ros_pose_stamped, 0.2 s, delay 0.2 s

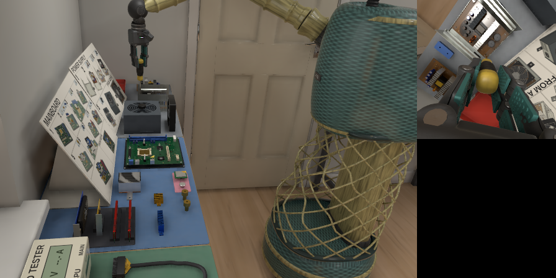R 936 -283 200, -1 -1 -100, 86 51 -1, 28. Base. Camera 808 1332 638, -12 -88 -45, -99 10 7
pose: {position: {x: 0.9358, y: -0.2830, z: 0.1997}, orientation: {x: -0.495, y: -0.869, z: 0.006, w: 0.003}}
gripper: {position: 0.0284}
base: {forward: 0.0000, left: 0.0000, turn_left: 0.000}

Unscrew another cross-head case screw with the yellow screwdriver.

pose: {position: {x: 0.9364, y: -0.2826, z: 0.1961}, orientation: {x: -0.466, y: -0.885, z: 0.002, w: 0.001}}
gripper: {position: 0.0000}
base: {forward: 0.0001, left: 0.0000, turn_left: 0.000}
